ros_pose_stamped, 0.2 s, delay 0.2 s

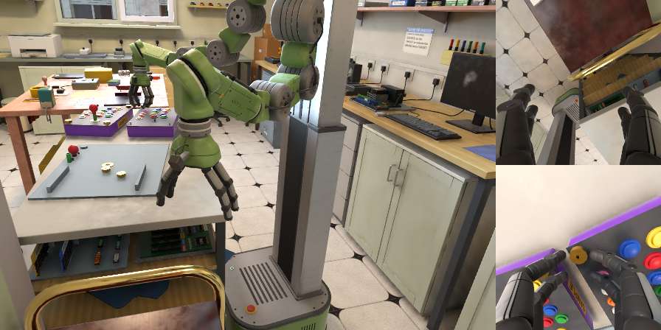R 455 -634 75, 6 8 -99, -77 64 0, 35, tips 19 -26 147, 18 25 147, -18 25 147, -18 -25 147. L 417 461 139, 0 0 -100, 79 -62 0, 126, tips 18 74 147, 18 -74 147, -18 -74 147, -18 74 147. Base. Camera 536 1050 494, -33 -85 -41, -94 34 3
right_pose: {position: {x: 0.4546, y: -0.6340, z: 0.0746}, orientation: {x: -0.422, y: 0.905, z: 0.022, w: 0.046}}
right_gripper: {position: 0.0350}
right_thumb: {thumb_x: 0.0186, thumb_y: -0.0256, thumb_z: 0.1468}
right_index: {index_x: 0.0184, index_y: 0.0254, index_z: 0.1466}
right_middle: {middle_x: -0.0184, middle_y: 0.0248, middle_z: 0.1466}
right_ring: {ring_x: -0.0184, ring_y: -0.0248, ring_z: 0.1467}
left_pose: {position: {x: 0.4166, y: 0.4613, z: 0.1387}, orientation: {x: -0.899, y: -0.438, z: 0.001, w: 0.000}}
left_gripper: {position: 0.1261}
left_thumb: {thumb_x: 0.0184, thumb_y: 0.0740, thumb_z: 0.1466}
left_index: {index_x: 0.0184, index_y: -0.0741, index_z: 0.1465}
left_middle: {middle_x: -0.0184, middle_y: -0.0741, middle_z: 0.1465}
left_ring: {ring_x: -0.0184, ring_y: 0.0741, ring_z: 0.1465}
base: {forward: 0.0000, left: 0.0000, turn_left: 0.000}

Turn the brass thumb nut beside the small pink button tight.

right_pose: {position: {x: 0.4403, y: -0.6296, z: 0.0753}, orientation: {x: -0.776, y: 0.627, z: 0.052, w: 0.040}}
right_thumb: {thumb_x: 0.0187, thumb_y: -0.0254, thumb_z: 0.1467}
right_index: {index_x: 0.0184, index_y: 0.0258, index_z: 0.1466}
right_middle: {middle_x: -0.0184, middle_y: 0.0249, middle_z: 0.1466}
right_ring: {ring_x: -0.0184, ring_y: -0.0251, ring_z: 0.1467}
left_pose: {position: {x: 0.4167, y: 0.4614, z: 0.1386}, orientation: {x: -0.899, y: -0.438, z: 0.001, w: -0.001}}
base: {forward: 0.0000, left: 0.0001, turn_left: 0.000}
